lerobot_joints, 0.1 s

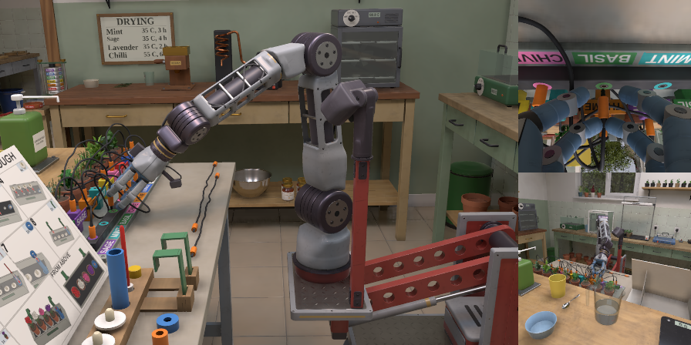R joints -31 -1 118 -46 28 -28, 814 213 871, 72 5 -69, -7 100 0, 30, tips 18 -23 147, 18 23 146, -18 8 144, -18 -10 144. Torso joints 77. Base. Camera 437 1382 1295, 3 -95 -30, -100 -2 -2
{"j1.pos": -31.1, "j2.pos": -0.5, "j3.pos": 117.6, "j4.pos": -45.5, "j5.pos": 27.5, "j6.pos": -28.1, "grip.pos": 23, "thumb_x.pos": 18.5, "thumb_y.pos": -22.8, "thumb_z.pos": 146.5, "index_x.pos": 18.4, "index_y.pos": 22.7, "index_z.pos": 146.2, "middle_x.pos": -18.4, "middle_y.pos": 7.5, "middle_z.pos": 143.8, "ring_x.pos": -18.4, "ring_y.pos": -10.0, "ring_z.pos": 144.4, "t1.pos": 77.1, "forward.pos": 0.0, "left.pos": 0.0, "turn_left.pos": 0.0}

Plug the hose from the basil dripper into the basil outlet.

{"j1.pos": -31.1, "j2.pos": -0.9, "j3.pos": 116.6, "j4.pos": -43.5, "j5.pos": 28.6, "j6.pos": -30.4, "grip.pos": 23, "thumb_x.pos": 18.5, "thumb_y.pos": -22.9, "thumb_z.pos": 146.5, "index_x.pos": 18.4, "index_y.pos": 22.8, "index_z.pos": 146.2, "middle_x.pos": -18.4, "middle_y.pos": -6.8, "middle_z.pos": 136.3, "ring_x.pos": -20.4, "ring_y.pos": 3.3, "ring_z.pos": 138.5, "t1.pos": 77.1, "forward.pos": -0.1, "left.pos": 0.2, "turn_left.pos": 0.0}
